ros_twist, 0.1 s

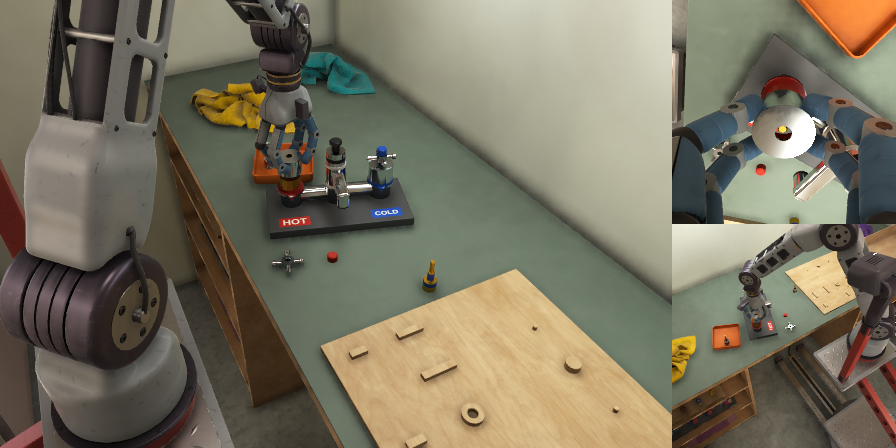R 660 351 121, -1 0 -100, 95 33 -1, 29, tips 19 -23 146, 18 22 146, -18 23 146, -18 -23 146. Base. Camera 348 -484 690, 34 69 -64, 90 -44 -1

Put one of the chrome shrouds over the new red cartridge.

twist: {linear: {x: 0.001, y: 0.001, z: -0.072}, angular: {x: 0.00, y: 0.00, z: 0.00}}
gripper: {position: 0.014}
thumb: {thumb_x: 0.000, thumb_y: 0.000, thumb_z: 0.000}
index: {index_x: 0.000, index_y: 0.000, index_z: 0.000}
middle: {middle_x: 0.000, middle_y: 0.000, middle_z: 0.000}
ring: {ring_x: 0.000, ring_y: 0.000, ring_z: 0.000}
cmd_vel: {linear: {x: 0.000, y: 0.000}, angular: {z: 0.00}}
